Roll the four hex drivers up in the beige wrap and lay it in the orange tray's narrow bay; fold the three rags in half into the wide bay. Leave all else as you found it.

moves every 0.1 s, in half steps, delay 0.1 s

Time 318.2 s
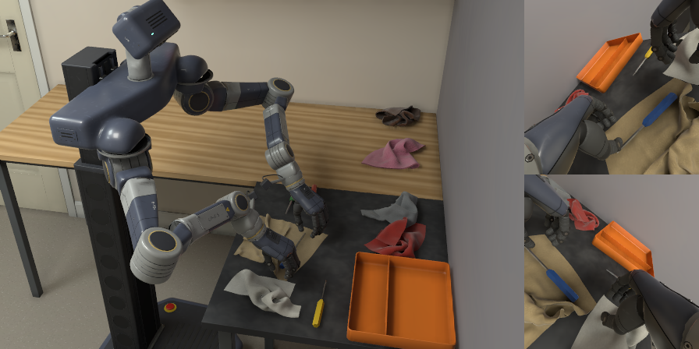C532 R509765551503600505598498481027t515526624i521568625m504568625r487569621l473571609e440698487 L530768595501600496422503562029t515475625i521431625m504431625r487431622l472429610e510704692

R492492471504488498500e459466485 L472500474500488500500
R492492475506488500500e465468489 L472500470500486500500
R492492479506490500500e465472489 L472502468500486500500
R493494481506490498500e472472494 L473504466500484500500
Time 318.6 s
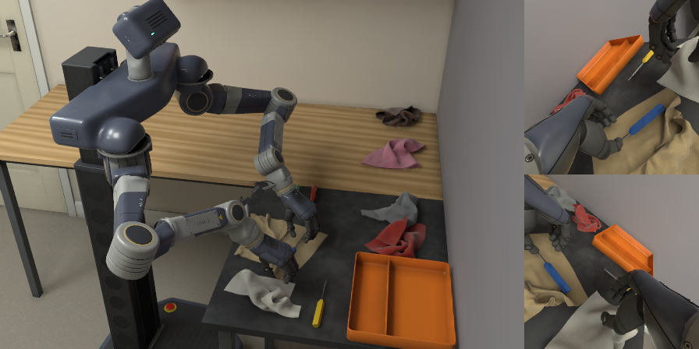C532 R507763545503600509600498490027t515526624i521568625m504568625r487569621l473571609e430692484 L524768589501600495416503555029t515475625i521431625m504431625r487431622l472429610e512710684

R495496484506492498500 L474506468500484500500
R495496488504494500500 L480510474500486500500
R496496494502496500500 L487514483500490500500
R498498498 L490528493e497514486
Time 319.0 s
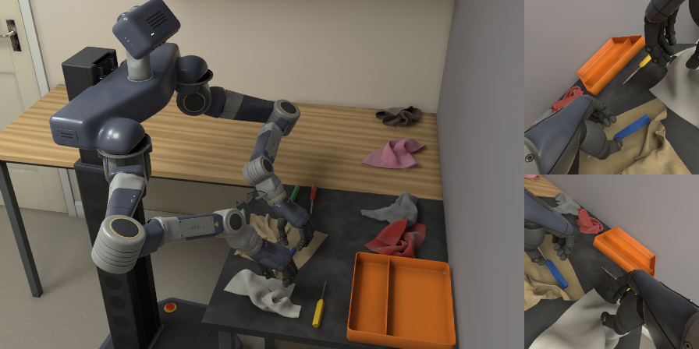C532 R506762541503599514600498497027t515526624i521568625m504568625r487569621l473571609e425686483 L519769582501600496411503545029t515475625i521431625m504431625r487431622l472429610e513715673

L496538500e494514496
L498526502e496508500
hold
hold
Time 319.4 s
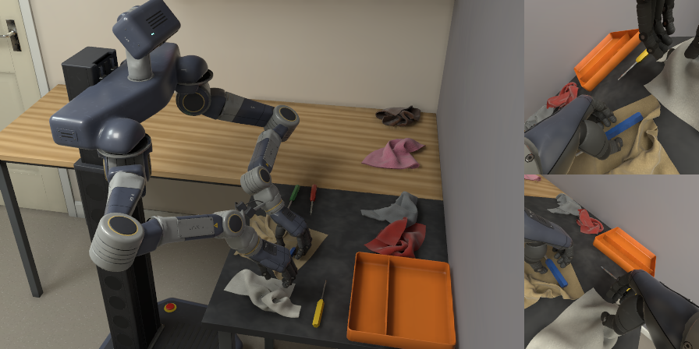C532 R506762541503599514600498497027t515526624i521568625m504568625r487569621l473571609e424685483 L518776580501600496410503543029t515475625i521431625m504431625r487431622l472429610e512718671

R498498502
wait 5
R500498504
hold
hold
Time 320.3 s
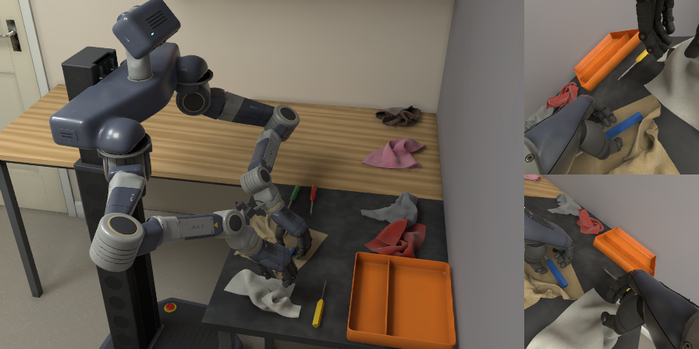C532 R506762541503599514600498497027t515526624i521568625m504568625r487569621l473571609e425685483 L518776580501600496410503543029t515475625i521431625m504431625r487431622l472429610e512717671

hold
Lt500495500i500505500m500505500r500505500l500505500
hold
Lt500495500i500505500m500505500r500505500l500506500
Lt500495500i500505500m500505500r500505500l500506500
Lt500495500i500505500m500505500r500505500l500506500
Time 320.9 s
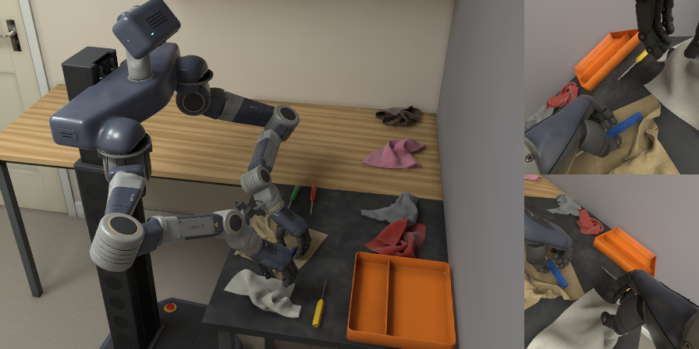C532 R506762541503599514600498497027t515526624i521568625m504568625r487569621l473571609e425685483 L518776580501600496410503543019t515471625i521436625m504436625r487436622l472435610e512717671

Lt499500500i500506500m500505500r500505500l500506500
Lt500494498i500504499m500502499r500506500
Lt501484495i500508497m500504498r500505500l500504500
Lt502476492i499511496m500506497
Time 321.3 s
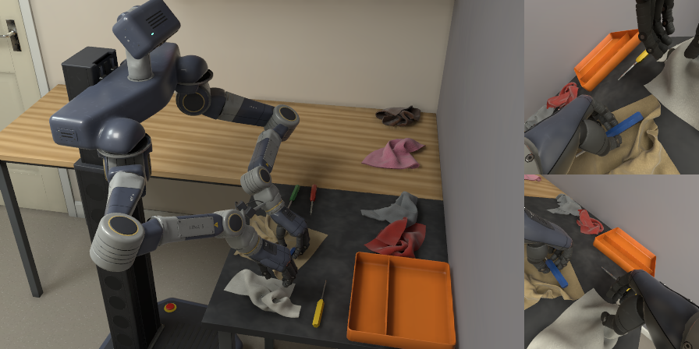C532 R506762541503599514600498497027t515526624i521568625m504568625r487569621l473571609e425685483 L518776580501600496410503543015t515470625i521441626m504440626r487443622l472442610e512717671

Lt502475491i499512495r501504498
hold
Lt501477492
Li500514495r500502499
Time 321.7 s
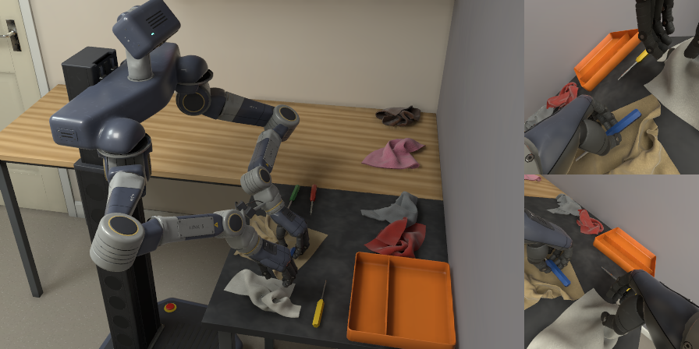C532 R506762541503599514600498497027t515526624i521568625m504568625r487569621l473571609e425685483 L518776580501600496410503543012t517467624i521439626m504440625r487445621l472444610e512717671

hold
hold
L500488502
L500476502
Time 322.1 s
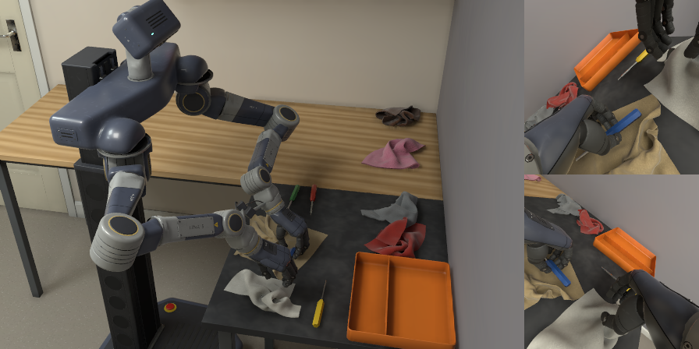C532 R506762541503599514600498497027t515526624i521568625m504568625r487569621l473571609e425685483 L518776580501600496410503543012t517467624i521439626m504440625r487445621l472444610e512717671

L500472502
L500476504
L501480508
L507484515
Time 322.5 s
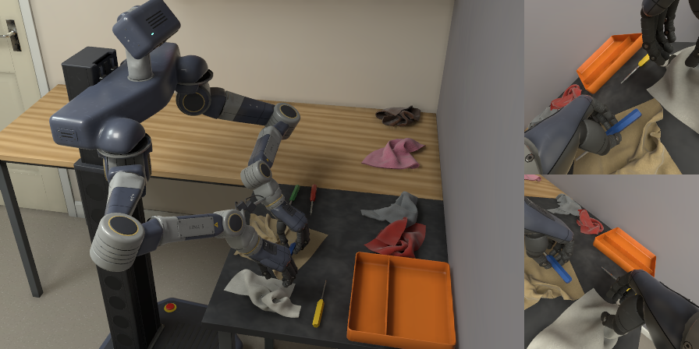C532 R506762541503599514600498497027t515526624i521568625m504568625r487569621l473571609e425685483 L518771581501600496410503543012t517467624i521439626m504440625r487445621l472444610e513716671

L514486523
L520486530e499484534
L523488536498500500500e497480544
L525492538
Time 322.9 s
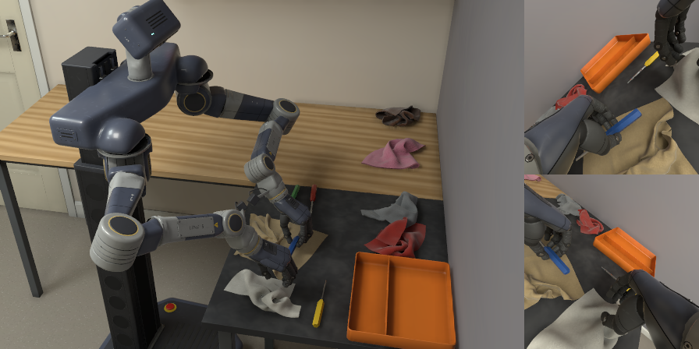C532 R506762541503599514600498497027t515526624i521568625m504568625r487569621l473571609e425685483 L521768585501600496410503543012t517467624i521439626m504440625r487445621l472444610e513713676

L514496525
L503498510
hold
hold
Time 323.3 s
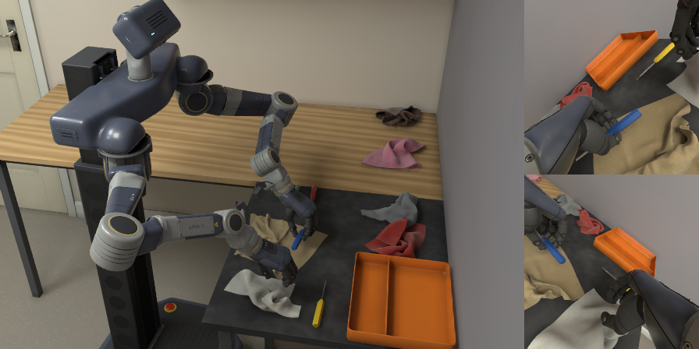C532 R506761541503599514600498497027t515526624i521568625m504568625r487569621l473571609e425685483 L525767590501600495410503543012t517467624i521439626m504440625r487445621l472444610e512711683

L514498523500496498500
L529498546500494498500
L532498555500494500500e482486547
L532500553500494500500e483484545
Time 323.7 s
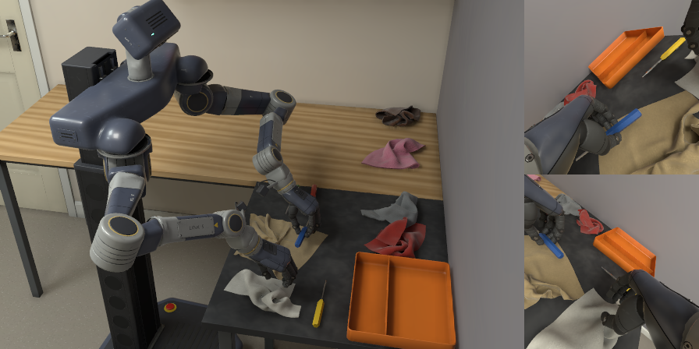C532 R506762541503599514600498497027t515526624i521568625m504568625r487569621l473571609e425685483 L527767593502600495409504541012t517467624i521439626m504440625r487445621l472444610e510711687

L530500550500492500500e481490541
L530500548500492500500e481490539
L530500548e479488539
L530500548500496500500e479486537
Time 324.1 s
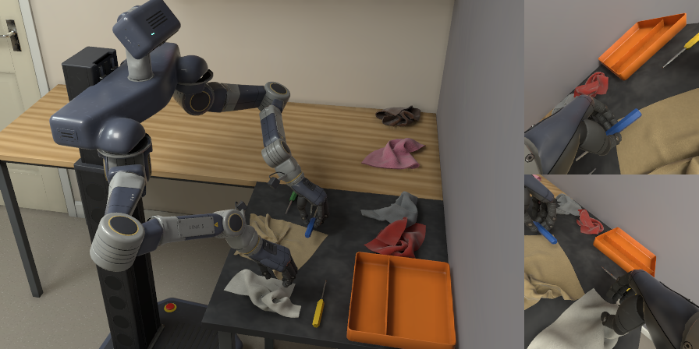C532 R506762541503599514600498497027t515526624i521568625m504568625r487569621l473571609e425685483 L535767606502600495407504536012t517467624i521439626m504440625r487445621l472444610e506708697

L528500548500494500500
L528500548
L529500546500498500500
L527502546500498500500t499478491m500507497r501501500
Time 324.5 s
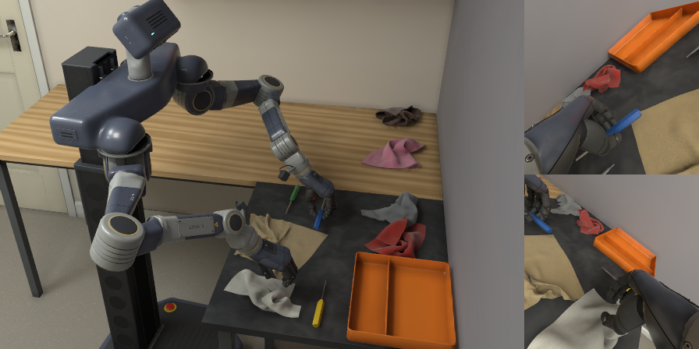C532 R506762541503599514600498497027t515526624i521568625m504568625r487569621l473571609e425685483 L542767617503600495406504533012t517467624i521439626m504440625r487445621l472444610e501705705

L527502546e482482525
L527502546500498500500e487478519
L529502546
L530506550
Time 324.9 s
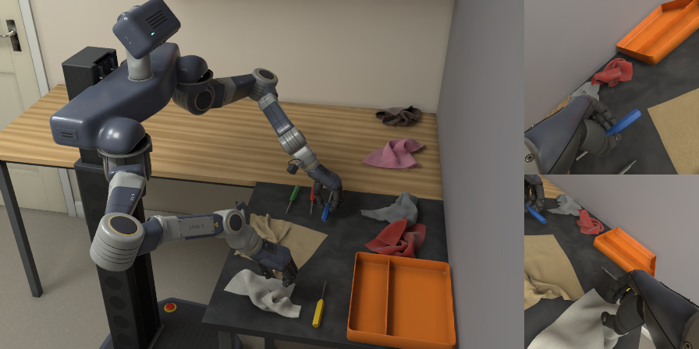C532 R506762541503599514600498497027t515526624i521568625m504568625r487569621l473571609e425685483 L548768627502600495405504532012t516467624i521439626m504440625r488444622l472444610e496702711

L530510550
L528512548
L523514538
L516518525
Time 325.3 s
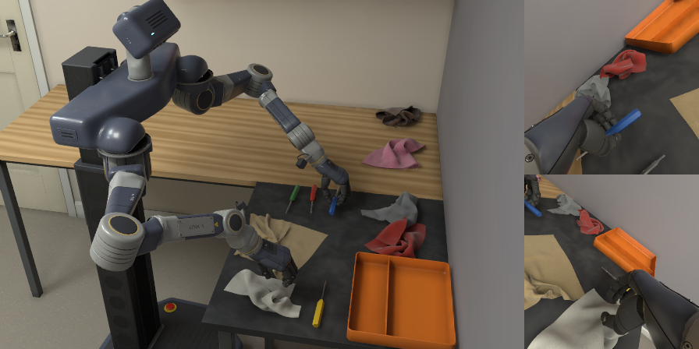C532 R506761541503599514600498497027t515526624i521568625m504568625r487569621l473571609e425685483 L555770637502600495405504532012t516467624i521439626m504440625r488444622l472444610e492700715

L507522513e500506498
L500524504e502510496
L498516500
hold
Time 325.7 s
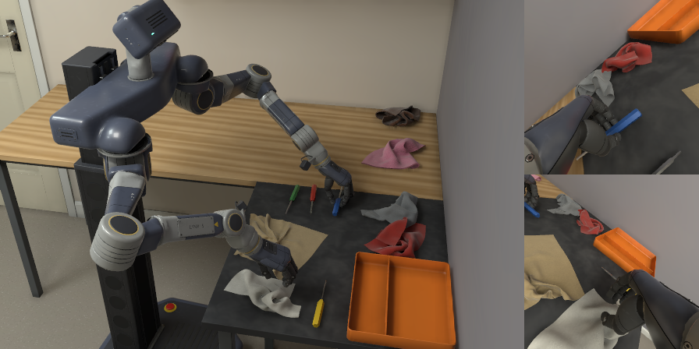C532 R506762541503599514600498497027t515526624i521568625m504568625r487569621l473571609e425685483 L558775641502600495405504532012t516467624i521439626m504440625r488444622l472444610e491701716

hold
hold
Lt500489497i499507498m501504499
Lt500499500i500501500m500501500r500501500
Lt500501500i500499500m500499500r500498500l500498500
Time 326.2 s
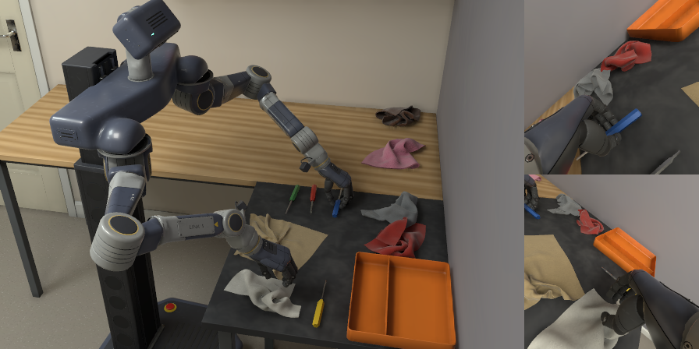C532 R506761541503599514600498497027t515526624i521568625m504568625r487569621l473571609e425685483 L558776641502600495405504532013t516467624i521439626m504440626r488444622l472444610e491702716

Lt500502500i500497500m500497500r500497500l500497500
Lt500503499i500496499m500496499r500495500l500495500
Lt499505500i500495500m500494500r500491500l500493500
Lt499504500m500496500r500491500l500489500
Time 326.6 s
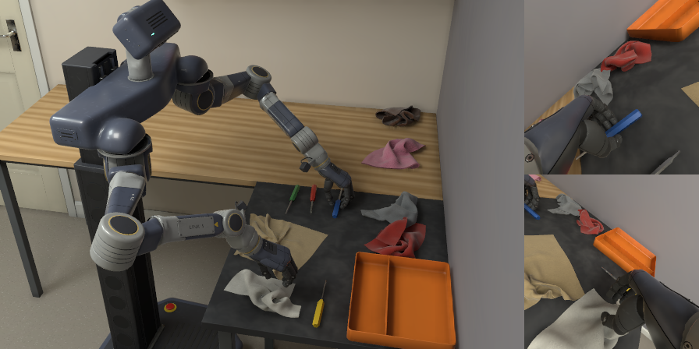C532 R506762541503599514600498497027t515526624i521568625m504568625r487569621l473571609e425685483 L558776641502600495405504532020t516471624i521435625m504436625r488440622l472440610e491702716

Li500498500l501492500
Ll500495500
hold
hold
hold
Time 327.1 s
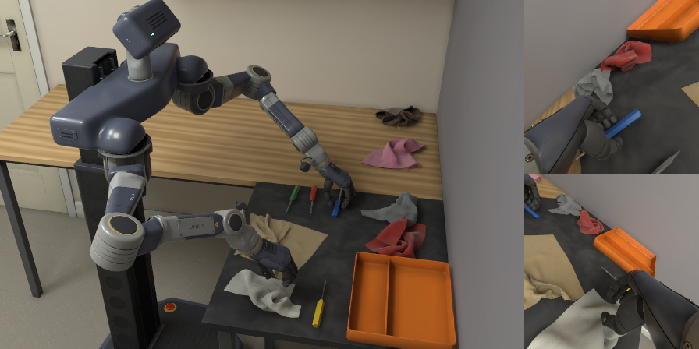C532 R506762541503599514600498497027t515526624i521568625m504568625r487569621l473571609e425685483 L558776641502600495405504532026t516474624i521432625m504433626r488432622l472431610e491702716

R499500508t500502500i500499500m500499500r500499500l500499500 L496474500
R503500518t501507499i500497500m500498500 L496452498502502500500
R504502524500504500500t500502500i500499500m500499500 L493460489502506500500
R506504527498508500500t500498500i500501500 L486480477500510500500
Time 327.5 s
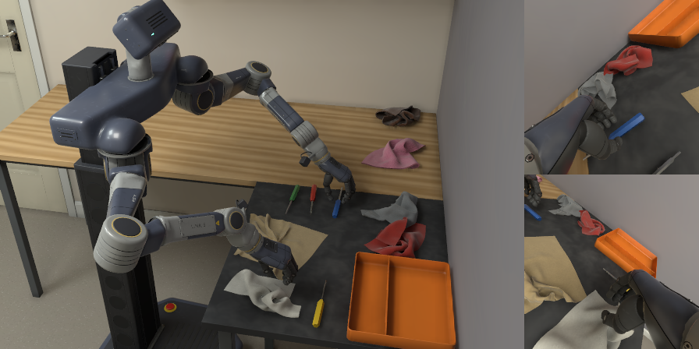C532 R507762543503599514600498497022t516529624i521566625m504567625r487568621l473570609e426687483 L557769641503600496406504533026t516474624i521432625m504433626r488432622l472431610e491698716

R508506529496514500500 L479490462500518502500e517488487
R510506533496520502500 L472492448500524502500e523482484
R512508533494524502500 L467494433498528500500e530488474
R514510533492526499500 L463496427498532500500
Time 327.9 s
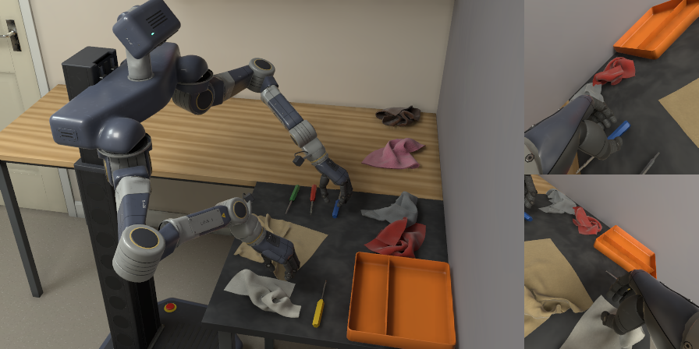C532 R509763550503599511599498485026t515526624i521568625m504567625r487568621l473570609e434695485 L552767631501600496411503546026t515474624i521432625m504433626r488432622l472431610e494695714

R511508535494526500500 L462496425500530502500
R509508535494522502500 L463496427500526502500
R510510531496516502500e558520534 L465498433498520502500e531502462
R508512529496512500500e548514530 L469498439498514500500e529506464
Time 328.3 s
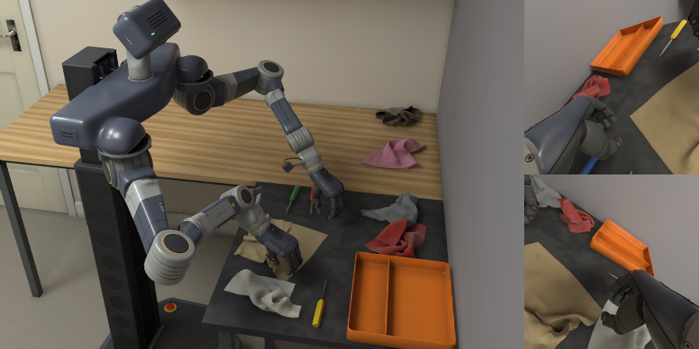C532 R512765557504600505594498467026t515526624i521568625m504567625r487568621l473570609e448704492 L545767615499600495423502564026t516474624i521432625m504433626r488432622l472431610e501694707

R506510529498506500500 L472500448e523516468
R506508529 L475504454500502500500e518524469
R506508523 L481510464e514524473
R503514516 L486516475e510522479
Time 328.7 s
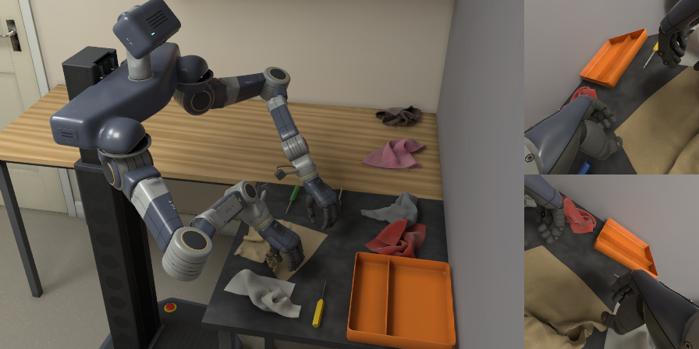C532 R514768563504600504593497464026t515526624i521568625m504567625r487568621l473570609e457707498 L539768603498600495426502568026t516474624i521432625m504433626r488432622l472431610e507697700

R499524510 L491526485e505522486
R500532502 L494532496e501522492
R500522500 L496522500
hold
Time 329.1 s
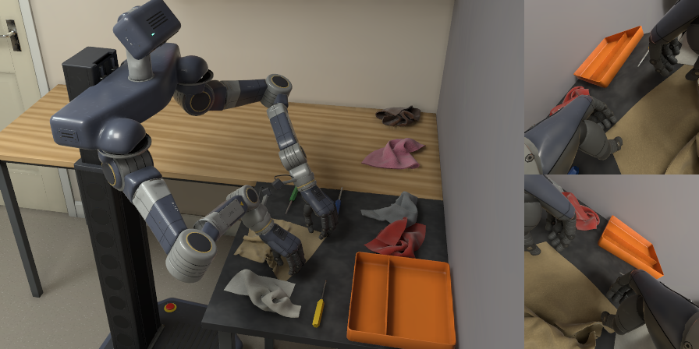C532 R515773565504600504593498464026t515526624i521568625m504567625r487568621l473570609e458710500 L538774601498600495426502568026t516474624i521432625m504433626r488432622l472431610e508702697

hold
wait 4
R498498498
hold
hold
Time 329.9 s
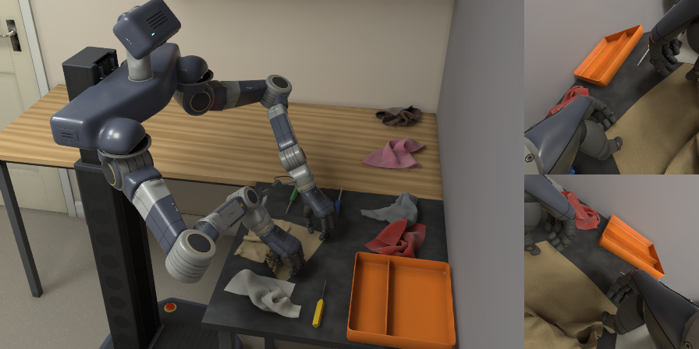C532 R515774565504600504593497464026t515526624i521568625m504567625r487568621l473570609e458710500 L538774601499600495426502568026t516474624i521432625m504433626r488432622l472431610e508703697

hold
R498504500 L500502500
R498508500 L500506500
R498508500 L498508500
R498508502 L498506500498500500500
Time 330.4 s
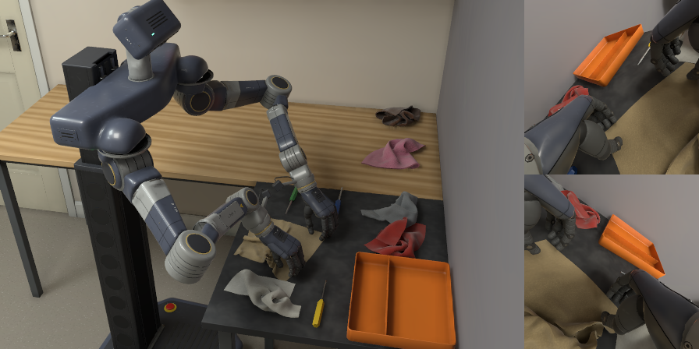C532 R515775564504600504593497464026t515526624i521568625m504567625r487568621l473570609e458711500 L538775601499600495426502568026t515474624i521432625m504433626r488432622l472431610e508703697

R498508502 L500506502
R500508502 L500506502
R500504500500502500500
R498504500r500498500l500497500 Lt499500500
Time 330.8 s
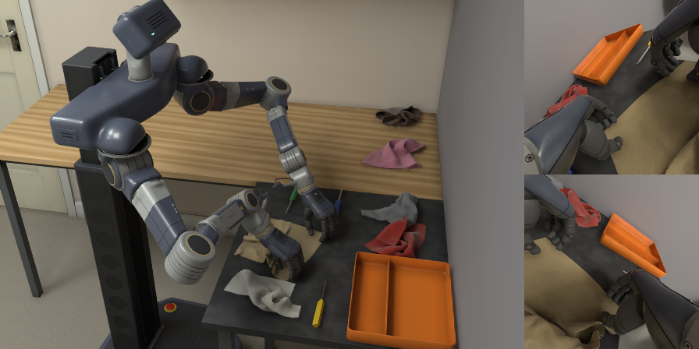C532 R515776565505600504593497464026t515526624i521568625m504567625r487568621l473570609e458712500 L538776601498600494426503568026t516474624i521432625m504433625r488432622l472431610e507704697

R498504500500500500500t500504500i500498500m500499500r500495500l500494500 L500504500
Rt501509498i500496499m500498499
Rt501515496i500493498m500496499 Lt499496500i500504500m500504500r500505499l500505499
Rt502523492i500488496m500493498r500498500 Li500505500m500505500r500506499l500506499
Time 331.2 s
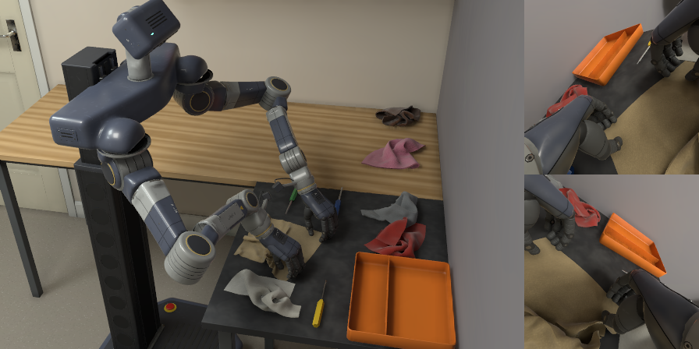C532 R515776565504600504593497463021t515529623i521566625m504566625r487564621l473565609e458712501 L538776601498600494426503568026t515474624i521432625m504433625r488432622l472431610e507704697

Rt503525489i499486495m500492497r500498500l500499500 Lt500496500i500505500m500505500r500506500l500506500
Ri499489497m500493498r500497500l500498500 Lt500496500i500505500m500505500r500504500l500505500
Rt502511495i500491497m500495499r500497500l500497500 Lt500496500i500505500m500505500r500505500l500505500
Rt502510496i500488496m500496500r500497500l500496500 Lt500496500i500505500m500505500r500505500l500505500
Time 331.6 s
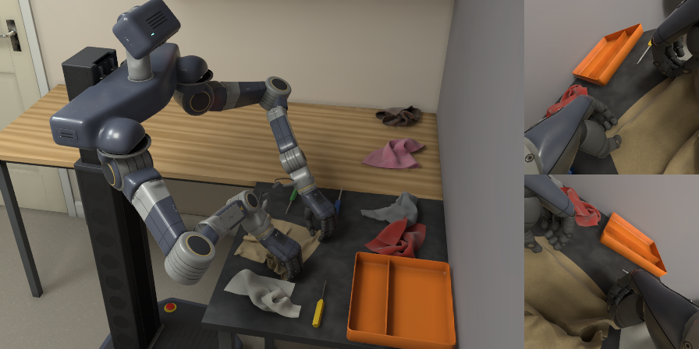C532 R515777565504600504593497463000t516550616i520557622m504558622r487561621l473564609e458712501 L538776601498600494426503568017t515470624i521438625m504438625r488438622l472437609e507704697

Rt502511496i500487496m500496500r500496500l500496500 Lt500496500i500506500m500505500r500505500l500505500
Rt502512494i499486495m500496499r500496500l500496500 Lt500496500i500506500m500505500r500505500l500505500
Rt503513494i499485495m500495499r500496500l500496500 Lt500496500i500506500m500505500r500505500l501505500
Rt503514493r500497500 Lt500496500i500506499m500505500r500505500l501505500
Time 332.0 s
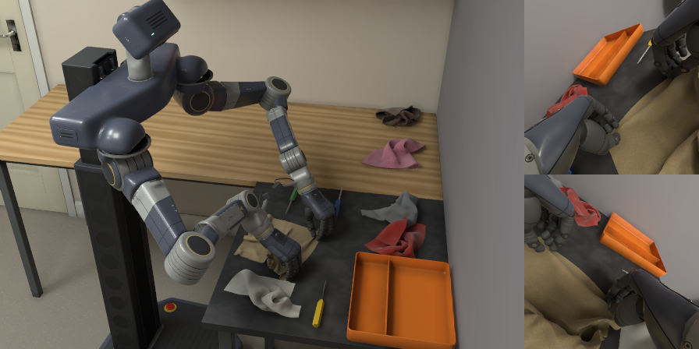C532 R515777565504600504593497463000t516551617i522557624m504554622r487557621l472559609e458712501 L538776601499600494426503568006t515465624i521444626m504445625r488444622l472443609e507705697

Ri498485494m501495499l500498500 Lt500495500i500506498m500505500r500505500l500505500
Rt503515492i498484493m501495498r500497500l500498500 Lt500495500m500505500r500505500
Rm501495498l500498500 Lt500497499i499503499m500501500
Rt503516492m500495498 Lt501485494i498508497m501503498
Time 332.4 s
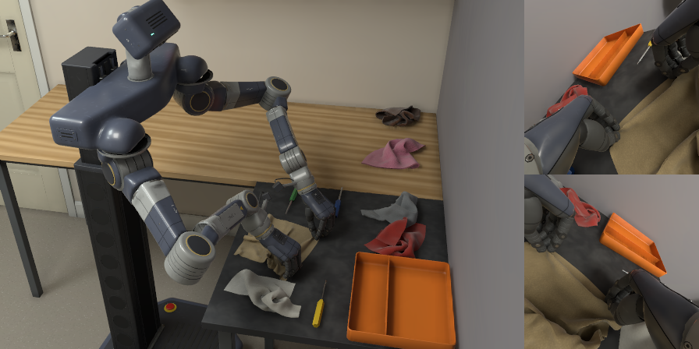C532 R515776565505600504593497463000t516552618i522556624m504552623r487553621l472555609e458712501 L538776601499600494426503568000t515463625i522450625m504451625r488451622l472450609e507704697

Rm500494498l500499500 Lt503472488i498515494m501506496
Ri496484494r500499500l500499500 Lt505463482i498520491m501509495
Rt503516491l500499500 Lt505465482
Ri496483493m500494497r500499500l500499500
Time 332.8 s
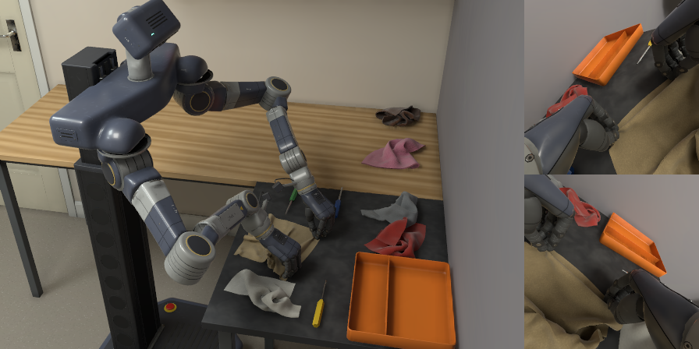C532 R515776565505600504593497463000t516552618i524555624m504551623r487551621l472553609e458712501 L538776601499600494426503568000t514460624i518450625m505451625r488453622l472451609e507705697

Rt504517490i497482492r500499500l500498500 Li499518491
hold
Rt505518490r500499500
hold
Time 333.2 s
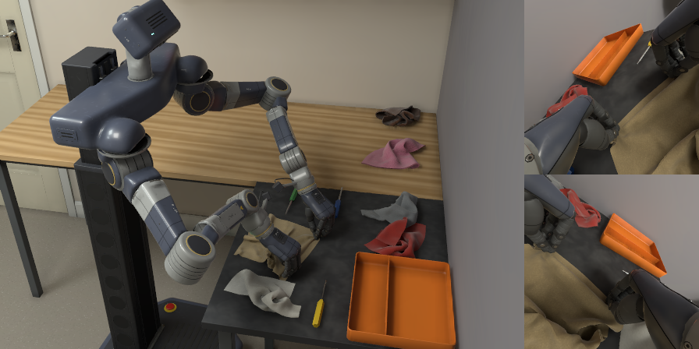C532 R515776565505600504593497463000t514552619i518557625m503550623r487550621l472551609e458712501 L538776601499600494426503568000t515456623i521450625m506451625r488453622l472451609e507705697

hold
R498492498 L498492502
R496480498 L496482504502502500500
R496472500498500500500 L496476504t505471484
R494472502i502479491 L494472504500502500500
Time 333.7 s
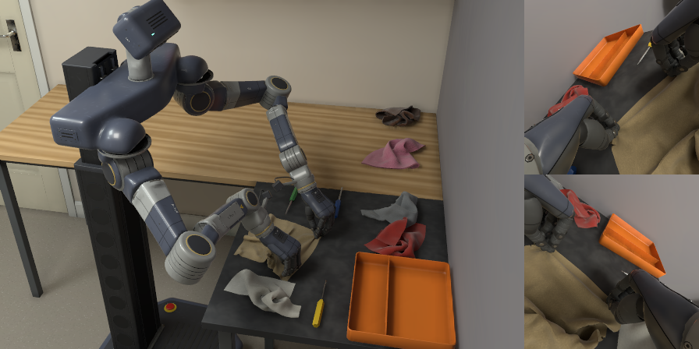C532 R515774565504600504593497463000t514552619i517557626m503550623r487549621l472551609e458711500 L538774601498600495427503568000t515455623i521450626m506452625r488453622l472451609e507703697

R496472504e506482496 L492472505
R496472504500498500500i499480491m501494497r500499500 L491472507500498500500
R496474504500496500500i495489495l500499500 L491474509500496500500e499478508
R496474504500494500500t504510494m501496499r500502500l500502500 L487474509500494500500e497484510
